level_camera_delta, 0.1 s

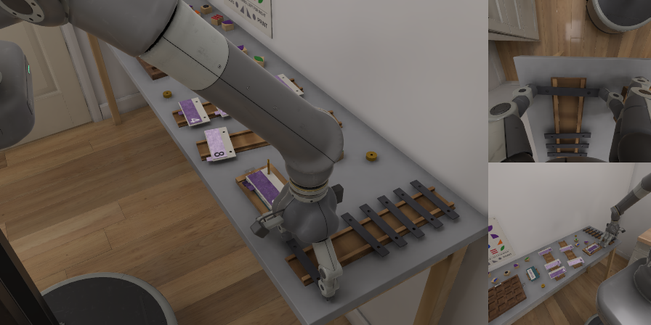R 63 697 528, -1 100 1, -44 -2 90, 115, tips 0 -73 177, 30 114 166, 0 65 179, -30 117 163. Camera 723, -4 66 75, 100 7 0

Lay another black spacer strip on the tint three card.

R500493500500500500484t500516501i500496503m500480500r500492505
